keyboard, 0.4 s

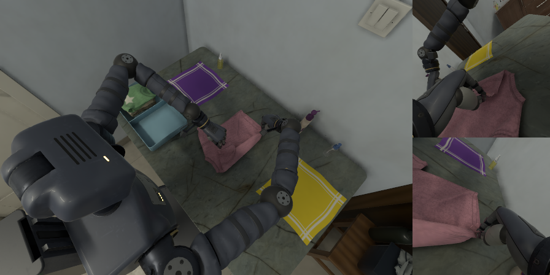R 277 836 452, -1 100 -1, -26 0 97, 0, tips 12 44 124, 17 53 126, 6 45 62, -10 43 56, -22 41 51. L 48 819 354, 24 96 -15, -80 28 52, 0, tips 13 -42 123, 17 -51 125, 6 -45 63, -10 -43 56, -22 -42 51. Base. Camera 876, -2 90 44, 100 2 0

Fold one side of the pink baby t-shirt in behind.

R> a2 f6 w3 k2 l1 L> a5 f20 w6 k1 l1
